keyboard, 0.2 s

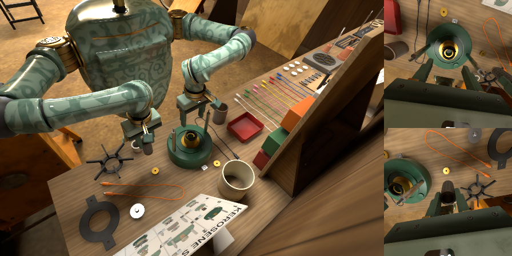R -125 551 374, 0 100 0, -80 0 -60, 32. L 32 535 473, 0 100 0, -80 0 -60, 70. Base. Camera 746, 5 78 63, 100 -6 0

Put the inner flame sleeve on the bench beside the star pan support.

R> a18 f39 s11 x10 L> a2 f40 s2
